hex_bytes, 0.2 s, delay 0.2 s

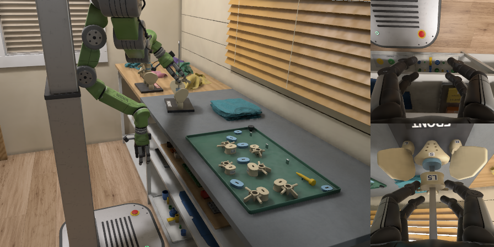R -20 405 1597, 64 77 9, -15 0 99, 47, tips 18 -31 147, 18 32 147, -18 25 146, -18 -25 146. L -208 788 1404, 0 100 0, -35 0 94, 59, tips 18 38 146, 18 -38 147, -18 -38 147, -18 38 147. Base. Camera 1320, 1 39 92, 100 -2 0

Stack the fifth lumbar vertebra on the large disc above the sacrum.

8227FF834800800800C008007AF81580086F82280081F8088007E1808800800800800800800872800800800800800800800800800800800800800800800
